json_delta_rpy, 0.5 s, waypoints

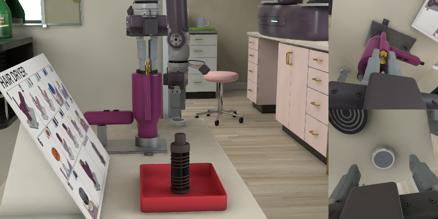R 357 -267 53, 0 -1 -100, -26 -97 0, 94. L 463 37 228, 0 0 -100, 98 20 0, 16. Base. Camera 499 1253 361, -6 -98 -20, -100 7 0

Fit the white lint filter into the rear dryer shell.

{"right": {"position": {"x": 0.0, "y": 0.2, "z": 0.1}}, "left": {"position": {"x": 0.0, "y": 0.3, "z": 0.2}, "rotation": {"roll": 0.1, "pitch": -0.4, "yaw": -29.6}, "grip": 0.00}, "base": {"forward": -0.1, "left": 0.1, "turn_left": 0.0}}
